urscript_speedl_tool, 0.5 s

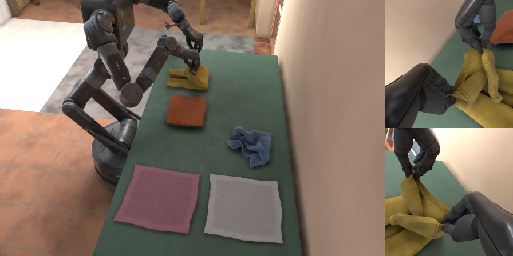R 23 945 1473, 18 98 9, 89 -20 40, 0, tips 13 40 124, 21 49 125, 4 50 126, -13 46 122, -28 49 109. L 35 945 1614, 16 98 -13, -77 20 61, 0, tips 15 -39 124, 22 -51 126, 4 -50 127, -12 -47 122, -28 -49 110. Base. Camera 1878, 1 68 73, 100 -2 0

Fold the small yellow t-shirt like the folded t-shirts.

speedl(in_tool([0.039, -0.090, 0.062, -0.08, 0.00, -0.03]), a=5) # right
rq_move(255) # right
set_thumb([0.000, 0.000, 0.000]) # right
set_index([0.000, 0.000, 0.000]) # right
set_middle([0.000, 0.000, 0.000]) # right
set_ring([0.000, 0.000, 0.000]) # right
set_little([0.000, 0.000, 0.000]) # right
speedl(in_tool([0.049, 0.085, 0.063, 0.07, 0.00, 0.03]), a=5) # left
rq_move(254) # left
set_thumb([0.000, 0.000, 0.000]) # left
set_index([0.000, 0.000, 0.000]) # left
set_middle([0.000, 0.000, 0.000]) # left
set_ring([0.000, 0.000, 0.000]) # left
set_little([0.000, 0.000, 0.000]) # left
set_base([0.000, 0.000, 0.000])
